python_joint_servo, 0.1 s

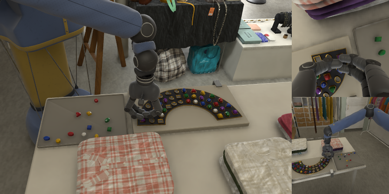R joints 112 14 -126 86 -62 24 -53, 861 -43 20, -1 0 -100, -83 -55 1, 0, tips 0 -6 156, 15 5 158, -15 4 159. Torso joints 520. Base. Camera 1338 -530 725, -52 54 -66, 70 71 3
arm.servo_j([1.959, 0.247, -2.191, 1.494, -1.085, 0.413, -0.925])
arm.gripper.move(0.000)
arm.move_thumb(0.000, -0.006, 0.156)
arm.move_index(0.015, 0.005, 0.158)
arm.move_middle(-0.015, 0.004, 0.159)
torso.move(0.520)
base.move(0.000, 0.000, 0.000)

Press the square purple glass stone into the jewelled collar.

arm.servo_j([1.980, 0.257, -2.182, 1.504, -1.099, 0.429, -0.929])
arm.move_thumb(0.000, -0.001, 0.153)
arm.move_index(0.015, 0.002, 0.156)
arm.move_middle(-0.015, 0.000, 0.156)
